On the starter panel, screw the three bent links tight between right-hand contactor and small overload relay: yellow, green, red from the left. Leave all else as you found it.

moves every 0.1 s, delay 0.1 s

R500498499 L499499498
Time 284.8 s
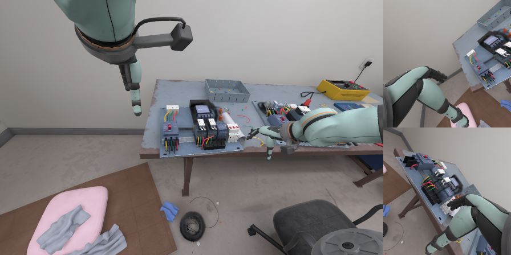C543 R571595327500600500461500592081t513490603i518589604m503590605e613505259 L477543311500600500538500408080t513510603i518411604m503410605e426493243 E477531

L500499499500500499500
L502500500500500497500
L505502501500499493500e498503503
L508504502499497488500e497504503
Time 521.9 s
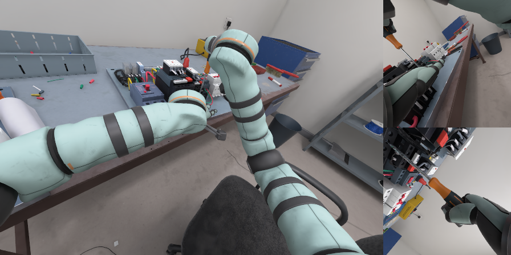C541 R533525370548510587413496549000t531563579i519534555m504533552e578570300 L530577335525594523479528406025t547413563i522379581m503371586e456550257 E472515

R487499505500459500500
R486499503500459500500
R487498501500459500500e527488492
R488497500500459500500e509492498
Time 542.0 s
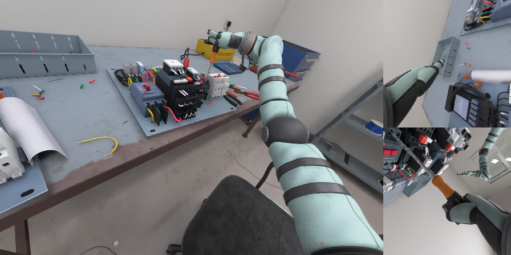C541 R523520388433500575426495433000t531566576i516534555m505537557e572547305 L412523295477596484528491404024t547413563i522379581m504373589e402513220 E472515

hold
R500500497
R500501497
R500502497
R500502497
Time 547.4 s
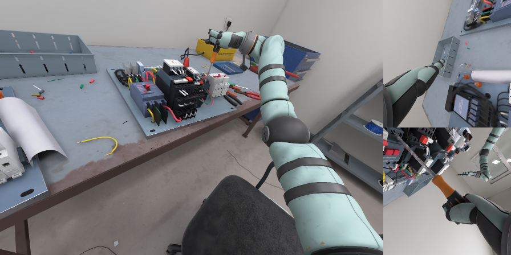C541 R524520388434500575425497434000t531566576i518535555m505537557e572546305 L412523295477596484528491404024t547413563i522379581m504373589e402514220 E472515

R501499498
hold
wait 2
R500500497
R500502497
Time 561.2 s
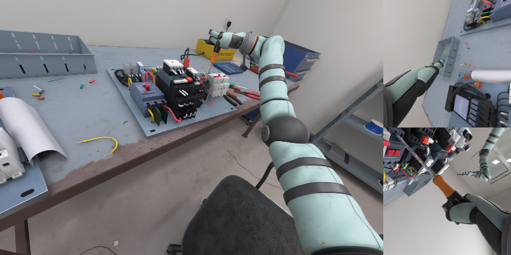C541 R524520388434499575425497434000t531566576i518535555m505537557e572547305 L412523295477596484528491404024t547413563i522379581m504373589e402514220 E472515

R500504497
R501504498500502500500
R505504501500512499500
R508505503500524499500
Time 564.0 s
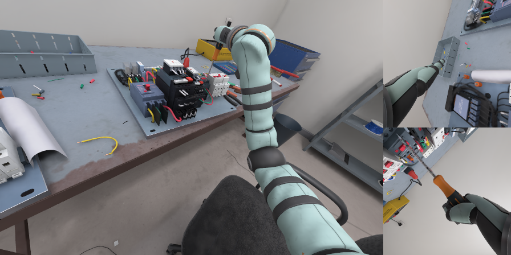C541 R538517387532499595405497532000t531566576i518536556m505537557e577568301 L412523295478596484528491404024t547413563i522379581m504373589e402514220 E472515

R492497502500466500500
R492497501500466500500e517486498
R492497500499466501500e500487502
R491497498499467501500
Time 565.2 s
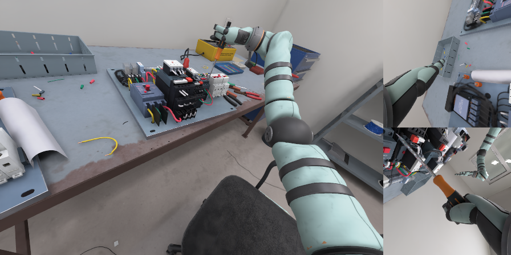C541 R526516386433499575425497433000t531566576i518536556m505537557e574546304 L412523295477596484528491404024t547413563i522379581m504373589e402514220 E472515

hold
Rt508490511i498500496
Rt518477517i497500495
Rt520468517i496501494
Rt520467509i497503492
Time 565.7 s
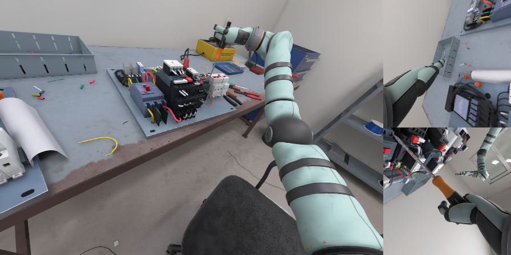C541 R526516386434499575425497434000t545548591i516534555m505537557e574547304 L412523295477596484528491404024t547413563i522379581m504373589e402514220 E472515

Rt522461500i499503492
Rt521458492i502503493
Rt519469487i504503493
Rt517482483i505503494
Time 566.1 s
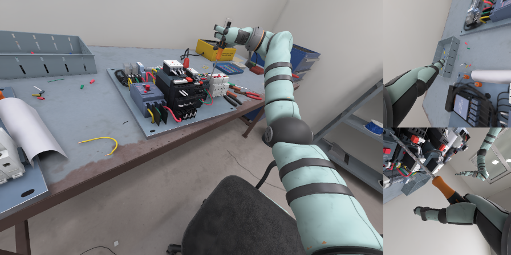C541 R526516386434499575425497434020t571503588i517533554m505537557e574547304 L412523295477596484528491404024t547413563i522379581m504373589e402514220 E472515

Rt515495483i505504495
Rt512500486i503505496
Rt507501492i500505497
hold
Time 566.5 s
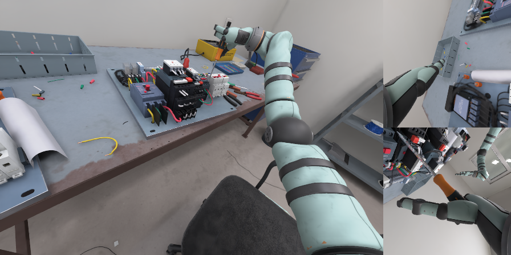C541 R526516386434499575425497434025t587498570i520534555m505536557e574547304 L412523295477596484528491404024t547413563i522379581m504373589e402514220 E472515

Rt499509502i496502498
Rt494522506i496502496
Rt490533509i496503495
Rt484540507i497504494
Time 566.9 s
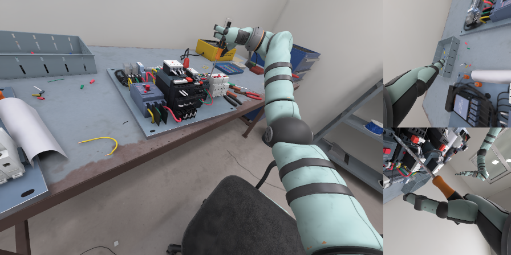C541 R526516386434499575425497434006t583517576i516535556m505537557e574547304 L412523295477596484528491404024t547413563i522379581m504373589e402514220 E472515

Rt478540501i499503493
Rt472538493i502502492
Rt474528490i505502492
Rt481518490i505502493
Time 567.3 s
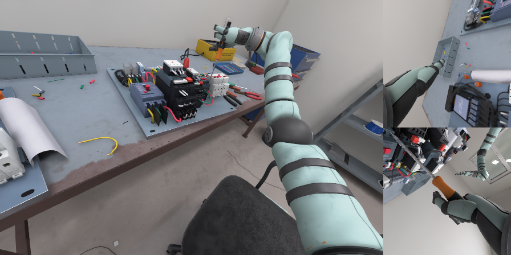C541 R526516386434499575425497434000t555562575i517534554m505537557e574547304 L412523295477596484528491404024t547413563i522379581m504373589e402514220 E472515

Rt479512490i505503494
Rt479510492i503504495
R500498497t480508494i501505496
Rt483507491i497505496
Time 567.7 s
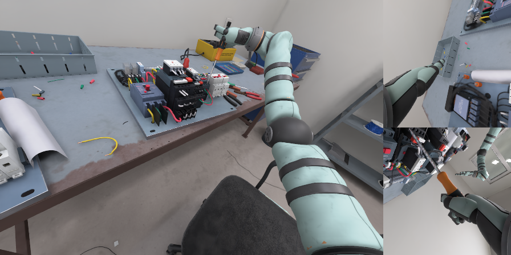C541 R526516386434499575425497434000t541569570i521534554m506535558e574547304 L412523295477596484528491404024t547413563i522379581m504373589e402514220 E472515

Rt497505494i496501500
Rt498504492i496502499
Rt498503493i496504498
Rt497503494i497506496
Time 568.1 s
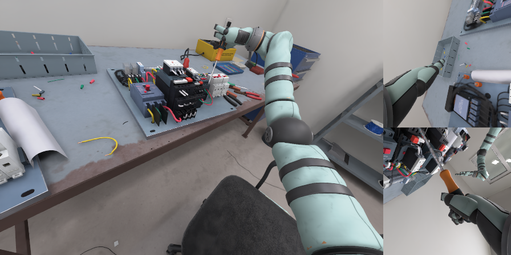C541 R526516386434499575425497434000t543568567i516534556m506535559e575547304 L412523295477596484528491404024t547413563i522379581m504373589e402514220 E472515

Rt496504493
Rt494504492i500504494
Rt491506490i502503493
hold
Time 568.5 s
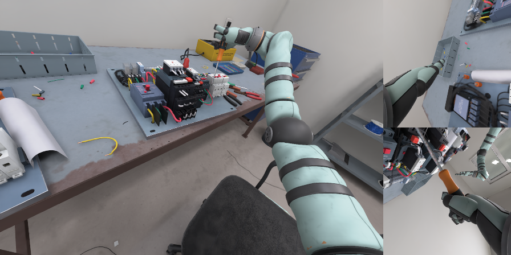C541 R526516386434499575425497434000t543568564i516535555m506536559e575547304 L412523295477596484528491404024t547413563i522379581m504373589e402514220 E472515

hold
R498497498505500501500
R495497499511500502500
R494497499513500502500
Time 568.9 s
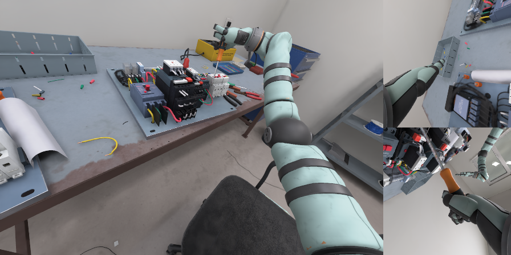C541 R526515386434492574425501433000t543569563i517534555m506536560e574548305 L412523295477596484528491404024t547413563i522379581m504373589e402514220 E472515

R494498499512500503500
R494502500508500502500
R495505501504500501500
R497503500
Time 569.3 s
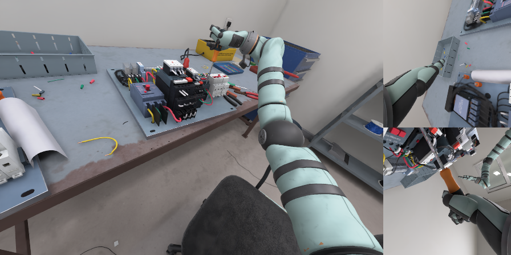C541 R523516387434481573425507434000t544569563i517534555m506536560e571550305 L412523295477596484528491404024t547413563i522379581m504373589e402514220 E472515

hold
hold
hold
hold
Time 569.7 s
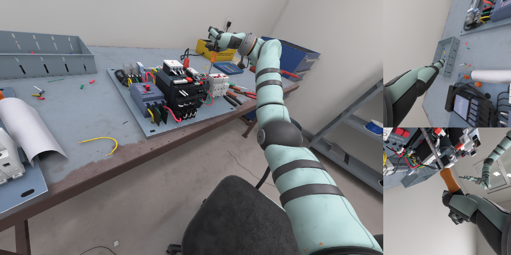C541 R523517387434481573425507434000t544569563i517534555m506536560e571550305 L412523295477596484528491404024t547413563i522379581m504373589e402514220 E472515

R500499498502500501500
R501499498503500502500
hold
hold
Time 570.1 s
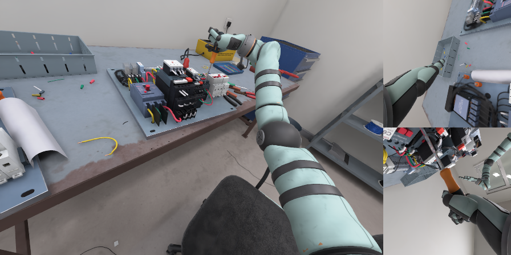C541 R523517387434478572425508434000t543568562i517534555m506536560e571551305 L412523295477596484528491404024t547413563i522379581m504373589e402514220 E472515

hold
hold
hold
R499497497
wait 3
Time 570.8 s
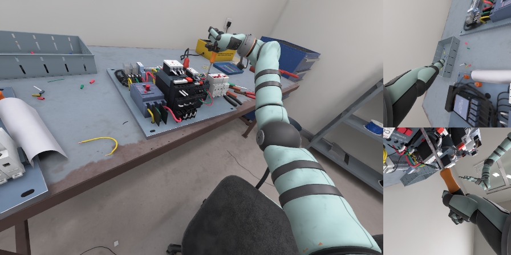C541 R523516387434478572425508434000t544569563i517534555m506536560e571551305 L412523295477596484528491404024t547413563i522379581m504373589e402514220 E472515

R501498498
R502499499
hold
R500500498
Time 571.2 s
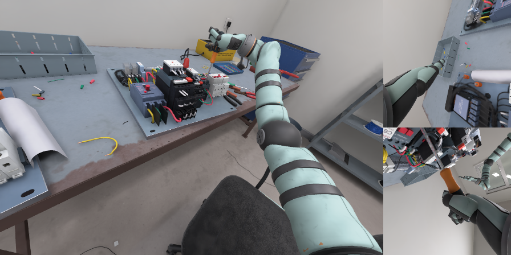C541 R523517388434478572425508434000t544569563i517534555m506536560e571550305 L412523295477596484528491404024t547413563i522379581m504373589e402514220 E472515

hold
hold
R500498497
hold
hold
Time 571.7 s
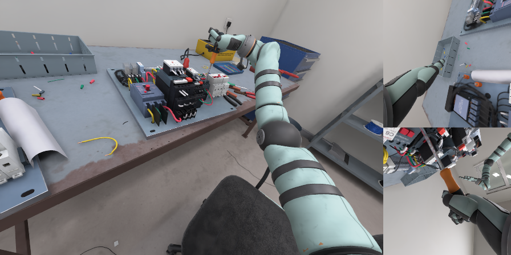C541 R523517388434478572425508434000t544568562i517534555m506536560e571551305 L412523295477596484528491404024t547413563i522379581m504373589e402514220 E472515

R500500497
R500501497
R500502497
R500502497
Rt501506498i500501498
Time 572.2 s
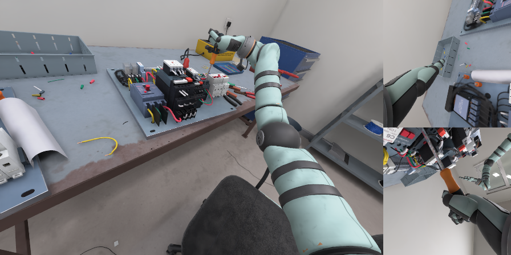C541 R523518388434478572425508434000t544568563i517534555m506536560e571552305 L412523295477596484528491404024t547413563i522379581m504373589e402514220 E472515

R500503499t500510497i501502497
Rt498514496i501504496
Rt492516493i501504495
Rt484517488i501504494
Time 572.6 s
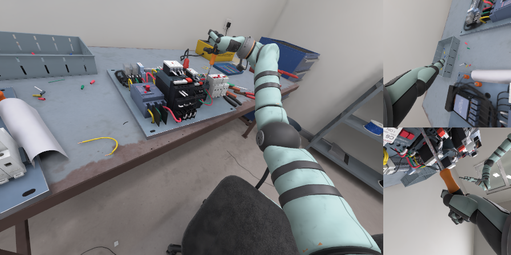C541 R523518388434478572425508434000t554570568i518535556m506536560e571551305 L412524296478596484528491404024t547413563i522379581m504373589e402514221 E472515

R500504498t477517485i500503493
R500506499499503502500
R503507501498513502500
R507507503498523502500
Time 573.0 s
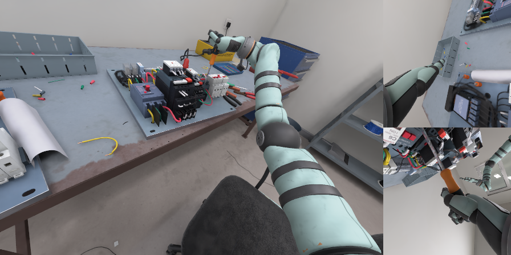C541 R524518388437478574423509437000t555571567i518535555m506536560e573556305 L412524296478596484528491404024t547413563i522379581m504373589e402514221 E472515

R510507502499528502500
R510507501499530502500
R510507501499532502500
R509507499500532502500
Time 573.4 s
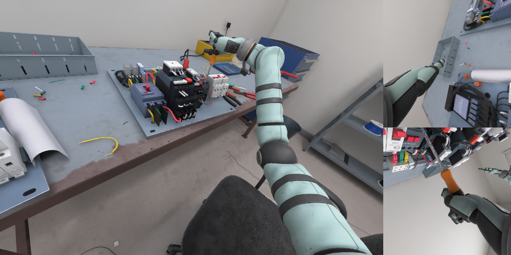C541 R529518390469479593405509471000t554572566i517535556m505537560e581568301 L412524296478596484528491404024t547413563i522379581m504373589e402515221 E472515

R509506497501531502500e498523494
R508506497501530502500e479526497
R505506499500521502500
R502506499
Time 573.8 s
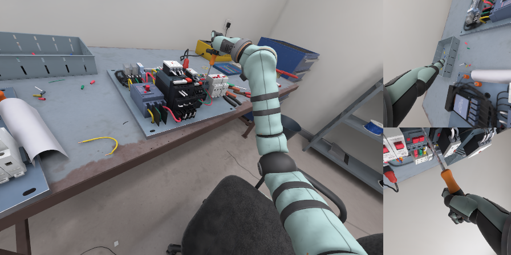C541 R534518390507477597401509509000t554572566i517535556m505537560e580574300 L412524296478596484528491404024t547413563i522379581m504373589e402515221 E472515

hold
hold
R502507498500518501500
R507507496500533501500
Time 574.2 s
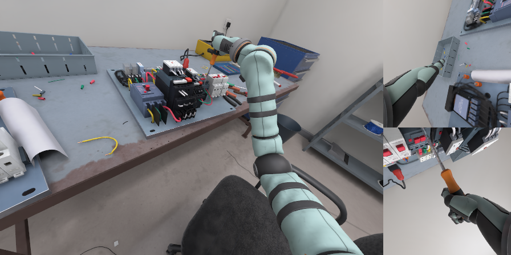C541 R535518390513477597401509515000t554573566i517535556m505537560e576575300 L412523296477596484528491404024t547413563i522379581m504373589e401514221 E472515

R508507494500538502500
R507507493500539502500
R507507491500539501500
R505507489501537501500
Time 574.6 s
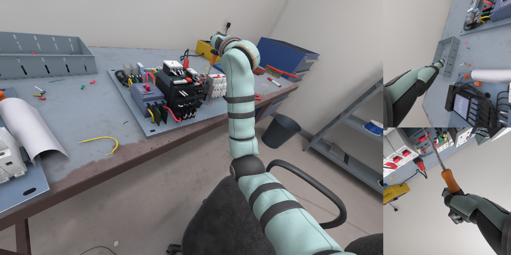C541 R541518387558478579421508560000t554573566i517535556m505537561e555579299 L412523296478596484528491404024t547413563i522379581m504373589e402515222 E472515

R501506492502525500500i500500497
R498506497501512500500i500501495
Ri500501494
Ri500502492
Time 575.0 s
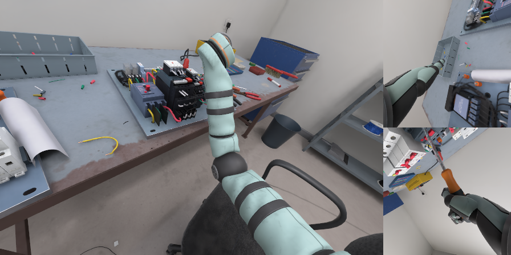C541 R542518384576478561439508579000t554573566i517535556m505537561e549578299 L412523296478596484528491404024t547413563i522379581m504373589e402514221 E472515

R498505500501503500500i499502491
R498496500501499500500i499502490
R499488499500494500500i499502490
R500485496500485501500
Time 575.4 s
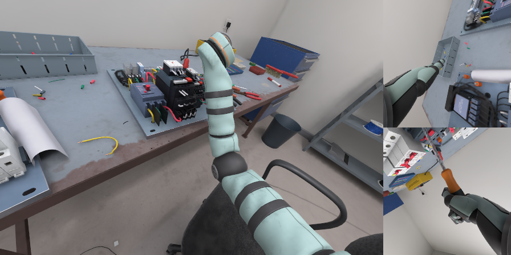C541 R542517383573477564436509576000t556572565i517534555m506536561e550577298 L412523296478596484528491404024t547413563i522379581m504373589e402514221 E472515

R500488492501476501500
R500494491501472500500i501503499
R499498492500471500500i501505498
R497500492500471500500i501506498
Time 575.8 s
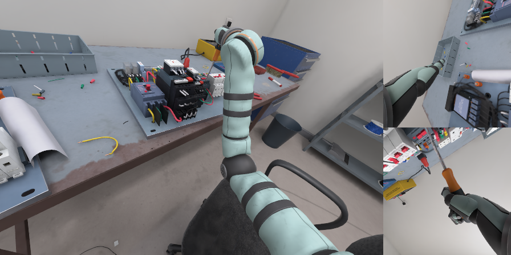C541 R541513381546477586413509549000t555573565i518534556m506535561e562579299 L412523295477596485528491404024t547413563i522379581m504373589e402514220 E472515

R495500491500471499500i500505495e536502498
R495500490500470499500i499503494e535498497
R493500489500470499500i498502492e533495497
R489501490500470499500e525493498
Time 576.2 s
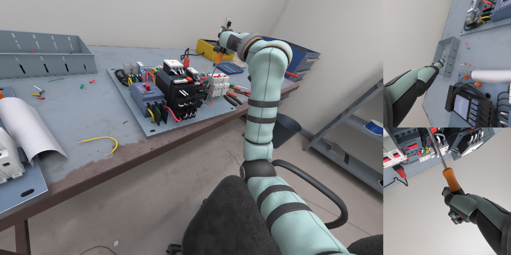C541 R537514378506477597401510508000t556573564i518535556m506536561e577578298 L412523295477596484528491404024t547413563i522379581m504373589e402514220 E472515

R483502491500470499500e513492501
R481502492499470499500i500501497e502490504
R480502491499470499500i501502495
R480502489500470500500i501503494
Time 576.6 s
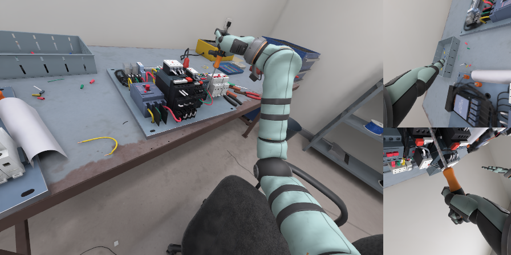C541 R528515374463478591407511465000t556573564i517534556m505535562e580574299 L412523295477596484528491404024t547413563i522379581m504373589e402514220 E472515

R480502488500470500500i500503492
R481502487500470499500i499503492
R482502487500472499500i497503491
R485504490500478500500
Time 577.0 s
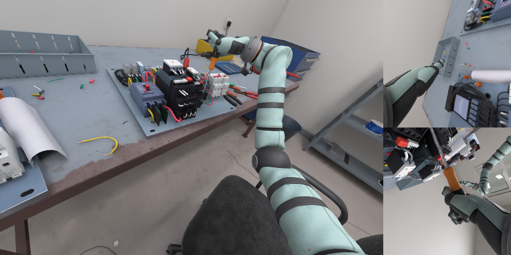C541 R519517368428479566431512428000t556573564i518534556m505535561e575566302 L412523295477596484528491404024t547413563i522379581m504373589e402514220 E472515

R488507494500486500500
R494504497500493499500i500502498
Ri501503497
Ri501504496
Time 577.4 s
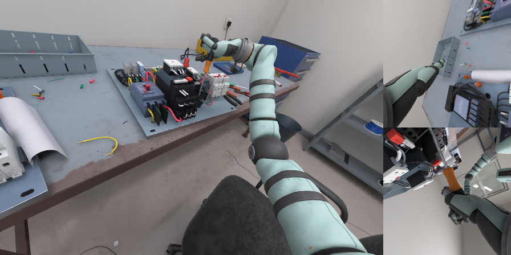C541 R514519366417479551446512417000t556573564i517534556m505535561e572562303 L412523295477596484528491404024t547413563i522379581m504373589e402514220 E472515

Ri501503494
Ri500503493
Ri499503492
R500499500i497503491
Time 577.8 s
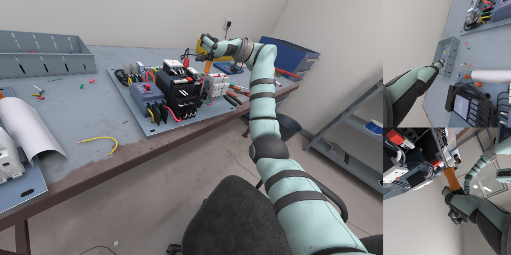C541 R514519366417479551446512417000t556574563i518534556m505535562e572562303 L412523295477596484528491404024t547413563i522379581m504373589e402514220 E472515

R500499500
R500499499i500501498
Ri500503496
Ri501504495
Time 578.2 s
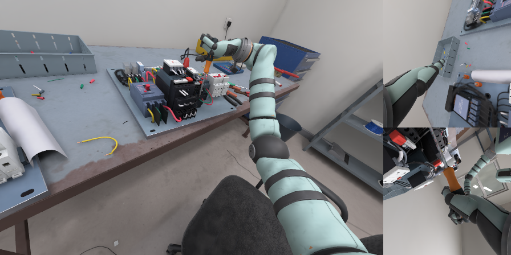C541 R514520367417479551446512417000t556573564i517534556m505535562e571562303 L412523295477596484528491404024t547413563i522379581m504373589e402514220 E472515

Ri500504494
R500497499501500501500i499503493
R502495499504500502500
R503495499506500502500i498503492
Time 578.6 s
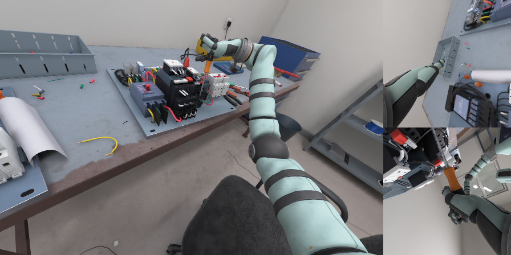C541 R515519367417476551446513417000t556573563i518534556m505535562e571562303 L412523295477596484528491404024t547413563i522379581m504373589e402514220 E472515

R502498500506500501500
R501499500504500501500
hold
hold
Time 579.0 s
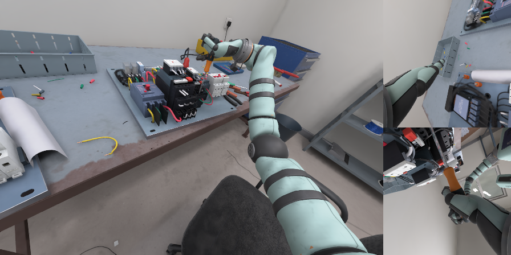C541 R515519367417472549445517418000t556573564i517534556m505535561e571562303 L412523295477596484528491404024t547413563i522379581m504373589e402514220 E472515

hold
hold
hold
hold
R500498498
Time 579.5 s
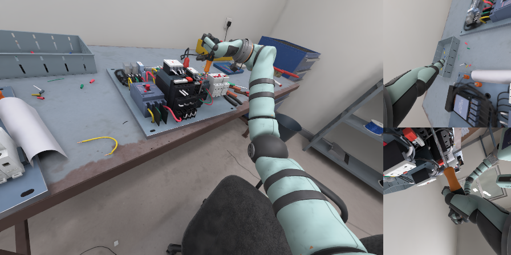C541 R515519367417472549445517418000t556573563i517534556m505535561e571562303 L412523295477596484528491404024t547413563i522379581m504373589e402514220 E472515

hold
hold
R502499498
R503500498
hold
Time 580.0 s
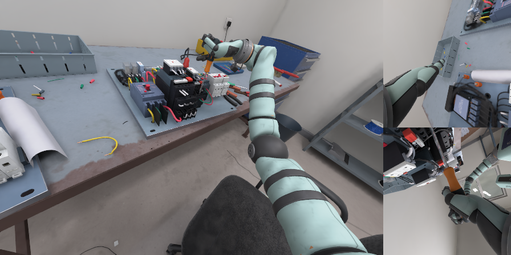C541 R516519367418472549445517418000t556573564i517534556m505535561e571562303 L412523295477596484528491404024t547413563i522379581m504373589e402514220 E472515

hold
hold
hold
R499498499
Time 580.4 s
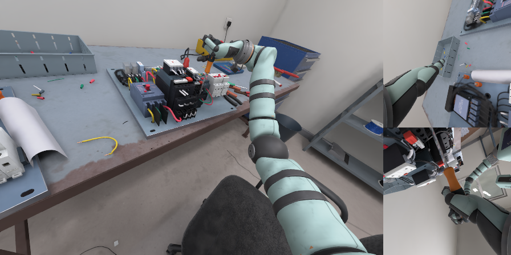C541 R516519367417472549445517418000t556573564i517534556m505535561e571562303 L412523295477596484528491404024t547413563i522379581m504373589e402514220 E472515

hold
R499498499
hold
hold
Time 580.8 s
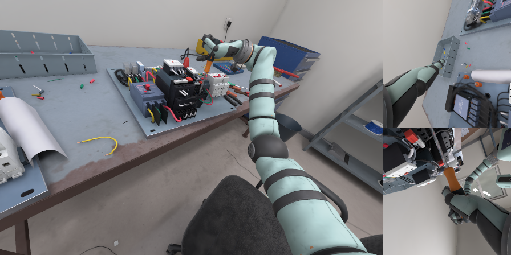C541 R516519368417472549445517418000t556573564i517534556m505535561e571562303 L412523295477596484528491404024t547413563i522379581m504373589e402514220 E472515

hold
R501498498
hold
hold
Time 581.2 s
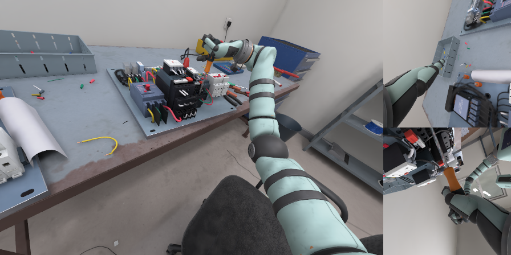C541 R516519368417472549445517418000t556573564i517534556m505535561e571562303 L412523295477596484528491404024t547413563i522379581m504373589e402514220 E472515

hold
R500500498
R500502498
R500503498
R500502498
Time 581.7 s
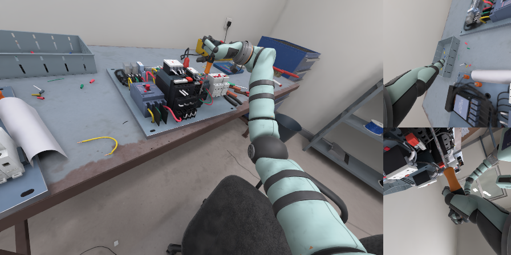C541 R516520367418472549445517418000t556573564i517534556m505535561e571563303 L412523295477596484528491404024t547413563i522379581m504373589e402514220 E472515

R500501498
hold
hold
R500504499
R501506500500503500500
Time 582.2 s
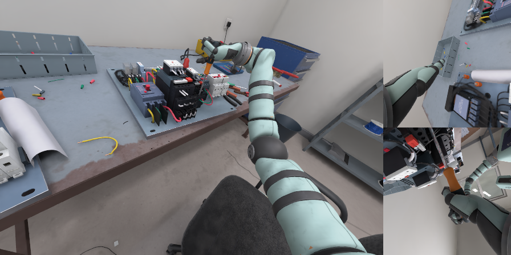C541 R516520368417472549446518418000t555573564i517534556m505535561e571563304 L412523296478596484528491404024t547413563i522379581m504373589e402514221 E472515

R503507503500514500500
R506507506500525500500
R509507507500531501500
R511507507501534501500
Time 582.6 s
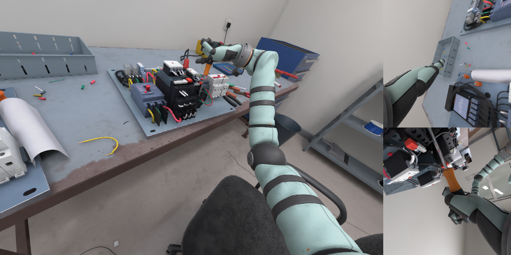C541 R517521370431474567428518433000t554574564i517534556m505535562e575573301 L412524296478596484528491404024t547413563i522379581m504373589e402515221 E472515

R512507505501535501500
R512507503502535501500e501530487
R511506502502534501500e491527489
R510506501502532501500e484524491
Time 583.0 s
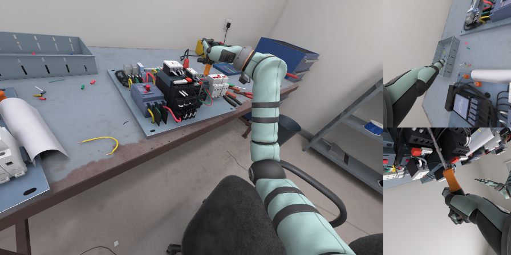C541 R523521373469474591406519473000t554574564i516534556m505535562e577582298 L412524296478596484528491404024t547413563i522379581m504373589e402515222 E472515

R508506501502522501500e485518493
R504506500502511501500e491512494
R502506500e495509495
hold
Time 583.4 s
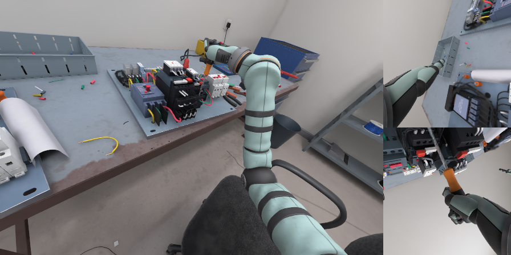C541 R526521373490474596402517495000t554574564i516534556m505536562e574585296 L412524296478596484528491404024t547413563i522379581m504373589e402515221 E472515

R501506500502505499500
R504506500502518499500
R509506499501532499500e460518493
R511506497501538500500e448517491
